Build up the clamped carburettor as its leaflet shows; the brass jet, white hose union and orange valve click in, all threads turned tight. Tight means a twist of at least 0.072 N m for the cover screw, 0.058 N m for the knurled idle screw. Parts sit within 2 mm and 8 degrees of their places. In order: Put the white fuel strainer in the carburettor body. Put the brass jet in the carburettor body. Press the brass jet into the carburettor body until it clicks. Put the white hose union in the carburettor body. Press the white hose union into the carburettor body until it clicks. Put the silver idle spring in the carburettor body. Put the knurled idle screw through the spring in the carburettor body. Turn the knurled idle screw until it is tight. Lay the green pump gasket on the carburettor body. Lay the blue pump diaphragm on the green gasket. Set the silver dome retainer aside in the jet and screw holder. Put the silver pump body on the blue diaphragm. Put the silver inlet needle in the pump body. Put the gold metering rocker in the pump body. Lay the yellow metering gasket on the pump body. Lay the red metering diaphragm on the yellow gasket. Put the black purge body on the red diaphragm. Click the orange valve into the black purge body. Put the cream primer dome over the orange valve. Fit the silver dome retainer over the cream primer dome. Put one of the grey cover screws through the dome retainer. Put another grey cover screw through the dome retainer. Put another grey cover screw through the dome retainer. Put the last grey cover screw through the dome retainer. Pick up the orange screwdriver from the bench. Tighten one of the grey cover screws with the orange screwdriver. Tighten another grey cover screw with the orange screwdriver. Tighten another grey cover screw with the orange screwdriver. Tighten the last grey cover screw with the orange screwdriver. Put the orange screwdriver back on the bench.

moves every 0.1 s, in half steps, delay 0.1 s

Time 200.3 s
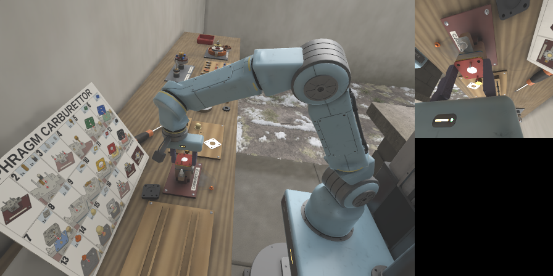C537 R484627382503600502401502511050e554542360

hold
hold
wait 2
R498498500
hold
hold
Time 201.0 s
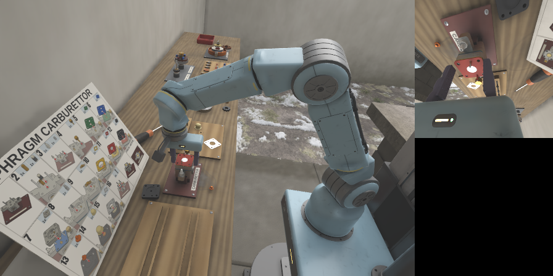C537 R483627382503600502401502511056e554542360

hold
R498482500
R498466500500500500503
R499460498500496502500
R495468495500488500500
R490478489500474500500
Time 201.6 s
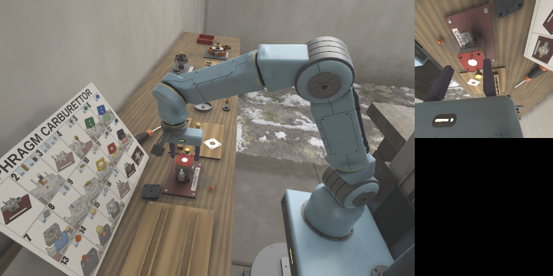C537 R483621382502600502400502510059e556541360

R483490485500462500500
R482498481500452500500
R477502476500444502500
R478504474498440501500
R478506474498440500500
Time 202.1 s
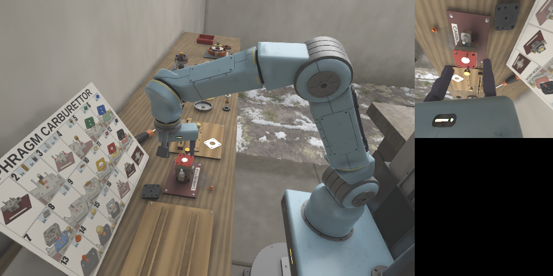C537 R479618377501600502404502472059e555542362

R477508476500442500500
R476506473500440502500
R477506476500440500500
R477506476500440500500
R478508474498442500500
